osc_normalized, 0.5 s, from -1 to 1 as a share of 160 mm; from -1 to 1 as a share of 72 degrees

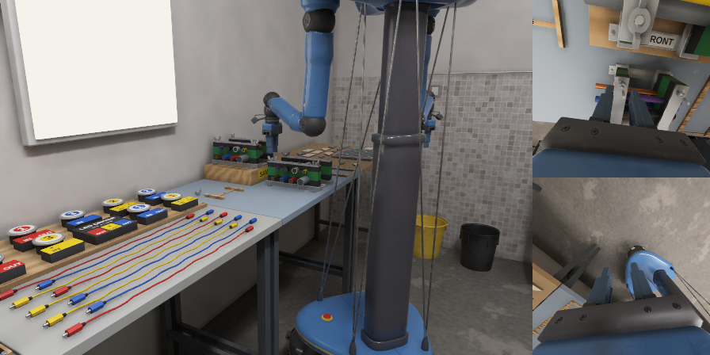R 286 -461 161, 0 0 -100, -98 -17 0, 34. L 410 274 162, 1 0 -100, 61 -79 0, 30. Base. Camera -1240 875 456, 92 -32 -23, -33 -94 -1

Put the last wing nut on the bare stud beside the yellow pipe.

[0.000, 0.000, 0.000, 0.000, 0.000, 0.000, 0.27, -0.123, 0.144, -0.021, 0.001, -0.004, 0.086, 0.37, 0.000, 0.000, 0.000]
